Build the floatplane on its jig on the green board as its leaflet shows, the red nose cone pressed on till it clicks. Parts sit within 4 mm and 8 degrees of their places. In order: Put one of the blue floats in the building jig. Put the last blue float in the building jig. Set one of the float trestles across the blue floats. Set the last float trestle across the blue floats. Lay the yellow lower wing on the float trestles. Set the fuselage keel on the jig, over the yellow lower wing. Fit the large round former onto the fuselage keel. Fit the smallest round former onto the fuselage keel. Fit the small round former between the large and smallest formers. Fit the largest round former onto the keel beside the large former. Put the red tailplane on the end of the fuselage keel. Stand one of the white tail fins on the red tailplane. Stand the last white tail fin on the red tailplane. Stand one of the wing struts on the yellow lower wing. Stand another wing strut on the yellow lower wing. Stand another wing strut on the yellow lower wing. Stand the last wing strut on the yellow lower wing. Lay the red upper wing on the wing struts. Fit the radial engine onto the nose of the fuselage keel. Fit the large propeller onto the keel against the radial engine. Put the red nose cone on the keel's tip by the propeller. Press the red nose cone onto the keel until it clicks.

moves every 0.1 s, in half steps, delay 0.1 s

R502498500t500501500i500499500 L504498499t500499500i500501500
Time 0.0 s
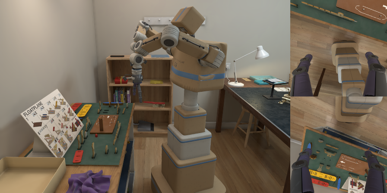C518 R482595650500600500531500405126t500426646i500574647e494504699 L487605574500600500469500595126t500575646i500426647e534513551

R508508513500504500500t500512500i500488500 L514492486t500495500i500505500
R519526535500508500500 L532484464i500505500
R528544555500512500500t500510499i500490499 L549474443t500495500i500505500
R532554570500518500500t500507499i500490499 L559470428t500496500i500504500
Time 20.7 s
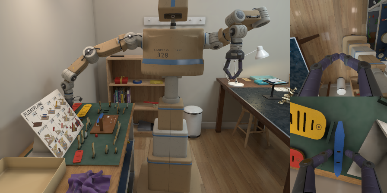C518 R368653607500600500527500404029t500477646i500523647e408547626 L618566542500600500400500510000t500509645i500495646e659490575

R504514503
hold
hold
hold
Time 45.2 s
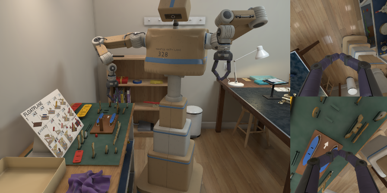C518 R439629633501600500584499553000t500492645i500506646e413533672 L600566536500600500405500533000t500509645i500495646e648490559

R484498443498442502500
R485498449500442500500
R485500451498442500500
R483504449498442502500
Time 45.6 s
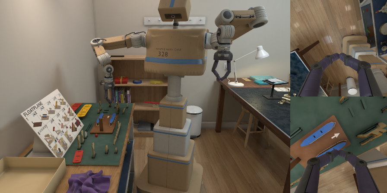C518 R436629621502600500554499584000t500492645i500506646e413535663 L600566536500600500405500533000t500509645i500495646e648490559

R482508443498442502500
R482512443498450502500
R483514451498460502500
R488510470498474502500
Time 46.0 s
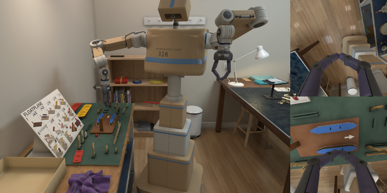C518 R432631608502600500515500599000t500492645i500506646e414537653 L600566536500600500405500533000t500509645i500495646e648490559

hold
hold
hold
hold
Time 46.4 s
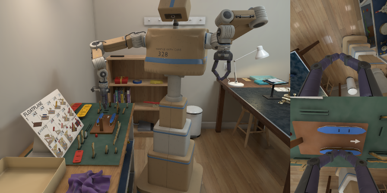C518 R430633604502600499503501600000t500492645i500506646e414538650 L601566536500600500405500533000t500509645i500495646e648490560

R510498526500480500500t500501499i500497499
R518498553500460500500t500497500i500503500
R522498570500446502500t500490500i500510500
R521498572500438502500t500489501i500514501
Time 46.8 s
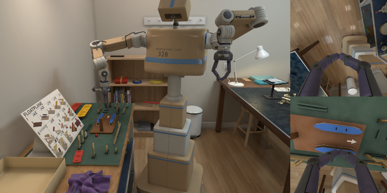C518 R432633610501600499489501599000t500491645i500506646e413538654 L600566536500600500405500533000t500509645i500495646e648490559

R522498570500434500500i500511501
R522500566500434500500i500505500
R522500566500434500500t500499500i500501500
R521498564500434500500t500501500
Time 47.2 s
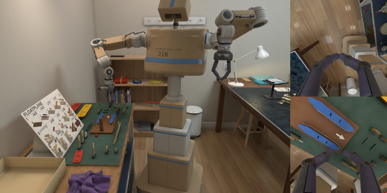C518 R436633625500600499444501583021t500481646i500519647e413535665 L601566536500600500405500533000t500509645i500495646e648490559

R520498566500434500500
R522498566500434500500i500499500
R522498568500434502500
R522500570500436502500t500501500
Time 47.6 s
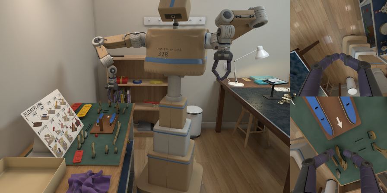C518 R440633639500600499411501546020t500482646i500518647e413532675 L600566536500600500405500533000t500509645i500495646e648490559

R520500566502444500500i500499500
R518498557502456500500
R513498532500476500500
R506498513
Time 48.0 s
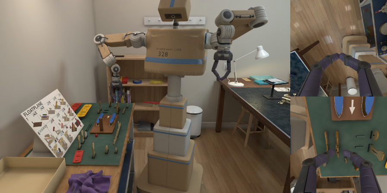C518 R444633652499600500400499506019t500482646i500517647e415528684 L600566536500600500405500533000t500509645i500495646e648490559

hold
hold
hold
hold
R502498500500498500500
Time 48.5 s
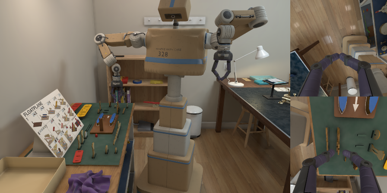C518 R444634654499600500400499502018t500483646i500517647e416527685 L600566536500600500405500533000t500509645i500495646e648490559

R504498501
hold
hold
hold
R500510502
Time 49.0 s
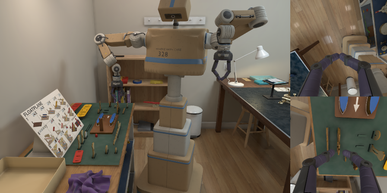C518 R445634654499600500400499502018t500483646i500517647e416528685 L600566536500600500405500533000t500509645i500495646e648490559

R500522502
R500526502500502498500
R500522500
R500512500
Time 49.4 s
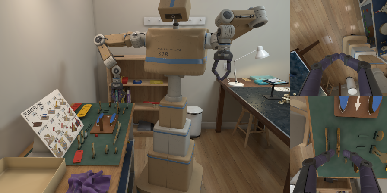C518 R445638654500600501400500502018t500483646i500517647e415530683 L600566536500600500405500533000t500509645i500495646e648490559

hold
hold
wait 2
Rt500505500i500495500
hold
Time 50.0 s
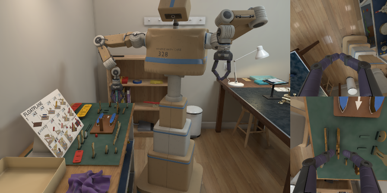C518 R444640654500600500400500502018t500483646i500517647e415531682 L600566536500600500405500533000t500509645i500495646e648490559

Rt500505500i500494500
Rt500505500i500494500
Rt500505500i500494500
Rt500505500i500494500
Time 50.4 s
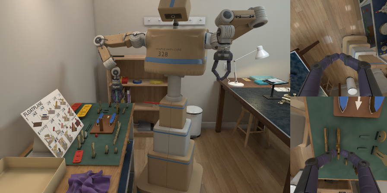C518 R444640654500600500400500502006t500489646i500511647e415531682 L600566536500600500405500533000t500509645i500495646e648490559

Rt500503500i500499499
R502492502t500511495i500483491
R501486504t500521487i500467478
R499478504498500500500t500528480i500458467
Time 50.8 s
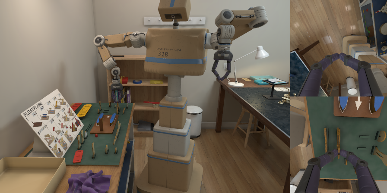C518 R444639654500600500400500502000t500492646i500508647e415530682 L600566536500600500405500533000t500509645i500495646e648490559

R500468502t500527482i500459469
R502452502
R502440502i500459469e506468517
R502436500e506466513
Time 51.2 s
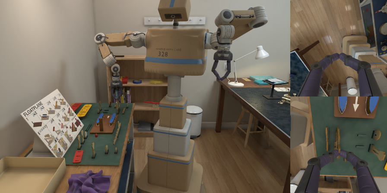C518 R444632654501600499400501502000t500494645i500507646e416526686 L600566536500600500405500533000t500509645i500495646e648490559

R502456502
hold
hold
hold
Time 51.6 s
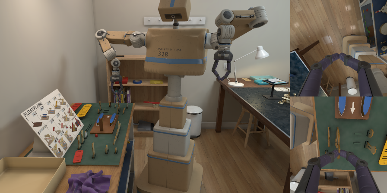C518 R444623654500600500400500502000t500494645i500507646e417520689 L601566536500600500405500533000t500509645i500495646e648490559

R483500477502520500500
R467502452502540500500
R463504438502554500500
R467506434504560501500
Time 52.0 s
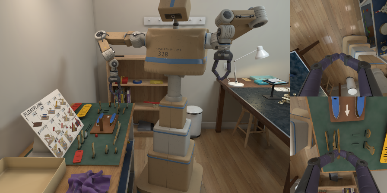C518 R440624649501600500401501517000t500494645i500507646e416523686 L601566536500600500405500533000t500509645i500495646e648490559

R474506433504564503500
R482508433504568503500
R489510438504566503500
R491510438504566503500
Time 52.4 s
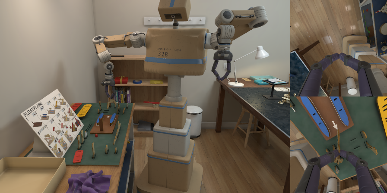C518 R434626634501600503420499560000t500494644i500507646e413532675 L600566536500600500405500533000t500509645i500495646e648490559

R491508438503566505500
R490506434503566505500e500522431
R490506430503564505500e501506425
R489508427503564505500e506502420
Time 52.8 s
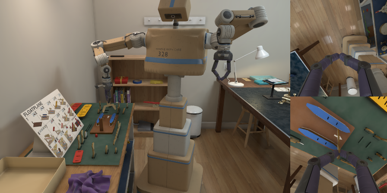C518 R432629620502600505458496591000t500494644i500507646e413539661 L600566536500600500405500533000t500509645i500495646e648490559

R490510430503558505500e510500423
R493510438501544504500e512500433
R497504465499524504500e508498461
R500500490
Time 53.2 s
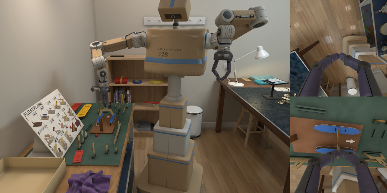C518 R430631605502600507499493600000t500494644i500507646e415539645 L600566536500600500405500533000t500509645i500495646e648490559

hold
hold
hold
hold
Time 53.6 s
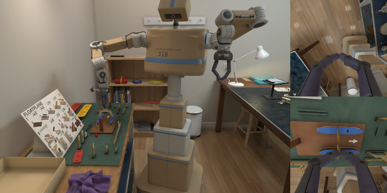C518 R430632603501600506502494600000t500494644i500507646e415538644 L601566536500600500405500533000t500509645i500495646e648490560

hold
R500496502
hold
hold
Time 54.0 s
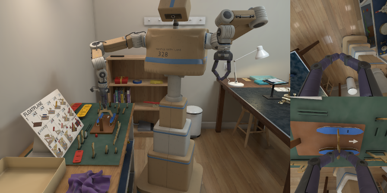C518 R429632603501600506502494600000t500494644i500507646e415538644 L601566536500600500405500533000t500509645i500495646e648490560

hold
R504508503502502500500
R506516503
R504512503
R504502503
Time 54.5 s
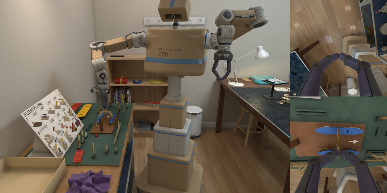C518 R430633603501600507503493600000t500494644i500507646e416539643 L601566536500600500405500533000t500509645i500495646e648490560

hold
hold
hold
R502502502
R502506502502498498500
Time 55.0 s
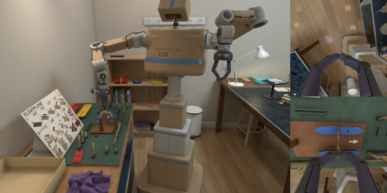C518 R430634604501600507503493600000t500494644i500507646e416540643 L601566536500600500405500533000t500509645i500495646e648490560

R502504500
R500500500500500500500
hold
R502496502
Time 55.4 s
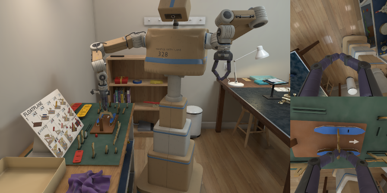C518 R430636603502600508502492600000t500494644i500507646e416540642 L601566536500600500405500533000t500509645i500495646e648490560

hold
hold
R502502502
R500506502
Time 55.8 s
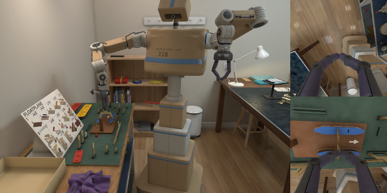C518 R430635603502600508503492600000t500494644i500507646e416540642 L601566536500600500405500533000t500509645i500495646e648490560

hold
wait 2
Rt500514493i500477488
Rt500501500i500499500
Rt500498500i500502500
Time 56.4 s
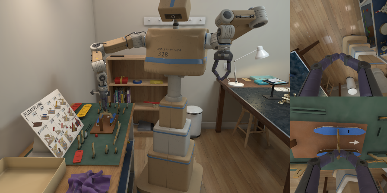C518 R430637604502600508503492600000t500494645i500508646e416541642 L601566536500600500405500533000t500509645i500495646e648490560

Rt500496500i500504500
Rt500492499i500507499
Rt500490500i500508499
Rt500494501i500505500
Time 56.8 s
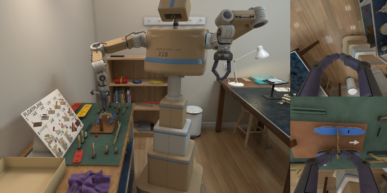C518 R430637604502600508503492600010t500487645i500513646e416541642 L601566536500600500405500533000t500509645i500495646e648490560

hold
R502494500
R502486500
R505476507500506502500
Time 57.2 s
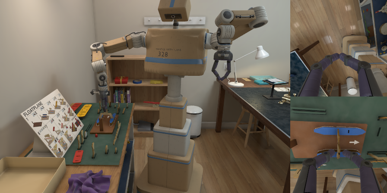C518 R430636603502600508503492600018t500483646i500517646e416541642 L601566536500600500405500533000t500509645i500495646e648490560

R507466517500518502500
R513460532497532504500e488470526
R519458549497546506500e487462534
R521468560499556506500e490474539
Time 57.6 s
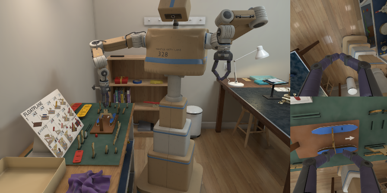C518 R432629608500600506520494598018t500483646i500517646e415537647 L601566536500600500405500533000t500509645i500495646e648490560

R525486564499560506500e491486543
R525504564497560506500e495500544
R521518562497560506500
R519524560497560506500
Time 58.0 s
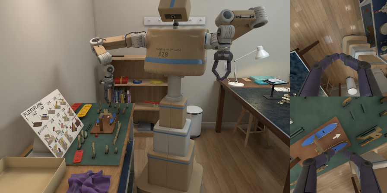C518 R436628622498600504561498580018t500483646i500517646e413533657 L601566536500600500405500533000t500509645i500495646e648490560

R522524558495558503500
R523520560495556503500
R525514564495558505500
R526508569493560505500
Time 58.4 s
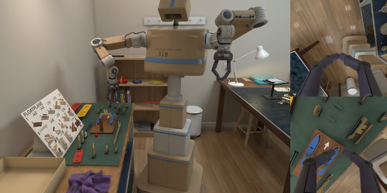C518 R440633634496600503588502547018t500483646i500517646e413535665 L600566536500600500405500533000t500509645i500495646e648490560

R527506573493560503500
R526506571493554503500t500499500
R523510562496544501500
R517510545496528501500
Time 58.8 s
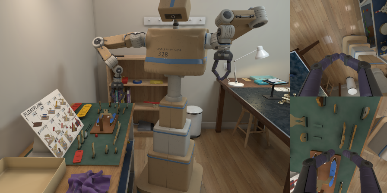C518 R445635649493600501600507506018t500483646i500517646e414534676 L601566536500600500405500533000t500509645i500495646e648490559

R509504520498512500500
hold
hold
hold
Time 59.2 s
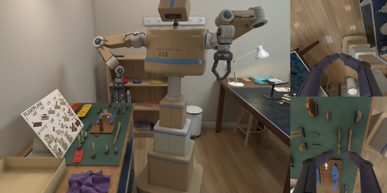C518 R447636653493600500600507497019t500482646i500517646e414533679 L600566536500600500405500533000t500509645i500495646e648490559

R499512504
R499526504500498502500
R501530504
R500526502
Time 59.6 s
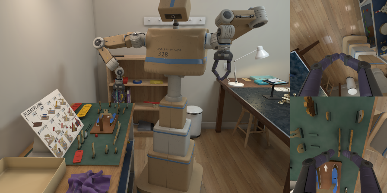C518 R446640653493600500600507498019t500482646i500517646e414534678 L601566536500600500405500533000t500509645i500495646e648490559

R500514502
hold
R504498503
hold
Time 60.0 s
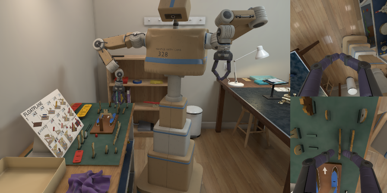C518 R446643653493600500600507498019t500482646i500517646e414536677 L600566536500600500405500533000t500509645i500495646e648490559

R502498502t500505500i500496500
hold
Rt500505500i500496500
Rt500505500i500496500
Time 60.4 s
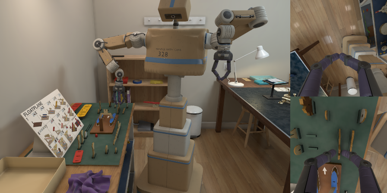C518 R446643653493600500600507498011t500486646i500514646e414536677 L600566536500600500405500533000t500509645i500495646e648490559

Rt500505500i500496500
Rt500505500i500496500
Rt500505500i500496500
Rt500502500i500498500
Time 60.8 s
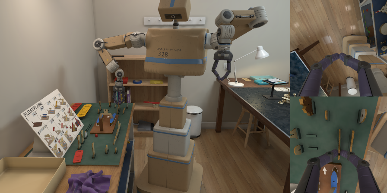C518 R446643653493600500600507498002t500492646i500510647e414536677 L600566536500600500405500533000t500509645i500495646e648490559

Rt500510494i500484492
Rt500521487i500468480
R502496500t500528480i500459469
R502484502t500527482i500460471
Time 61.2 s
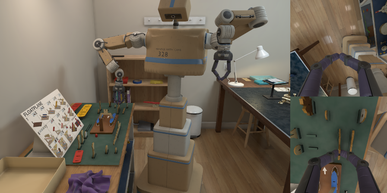C518 R446643653493600500600507498000t500494645i500508645e414536677 L600566536500600500405500533000t500509645i500495646e648490559

R500470500500496500500
R497456491502478498500
R493446481504458499500
R487452468506444499500
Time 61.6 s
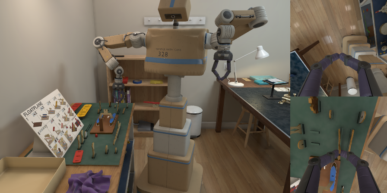C518 R446636652494600500599506509000t500495644i500508645e414533679 L601566536500600500405500533000t500509645i500495646e648490559

R479466454507438497500
R476482446505436497500
R476494446505436497500
R476500446505434497500
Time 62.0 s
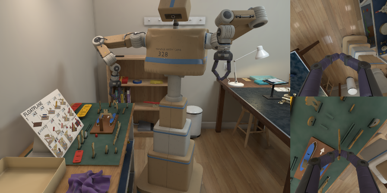C518 R441630641496600501585503552000t500495644i500508645e414532676 L600566536500600500405500533000t500509645i500495646e648490559

R476500446505436497500
R476500444503438496500
R478498442503438496500e497506453
R477498438503436496500e498504447
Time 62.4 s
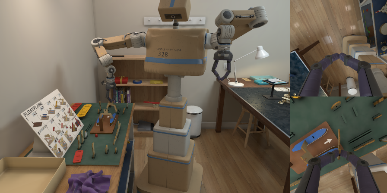C518 R436631629498600503552498586000t500495644i500508645e413534667 L600566536500600500405500533000t500509645i500495646e648490559

R475500436501436496500e500502445
R477504438500444498500e504510446
R482506445500454498500e506510450
R491504468500474498500
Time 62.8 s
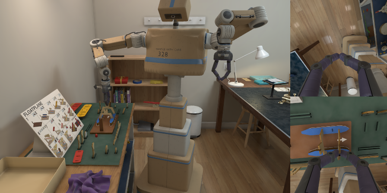C518 R431632617500600504514496599000t500495644i500508645e413535656 L600566536500600500405500533000t500509645i500495646e648490559

hold
hold
R502496502498500502500
hold
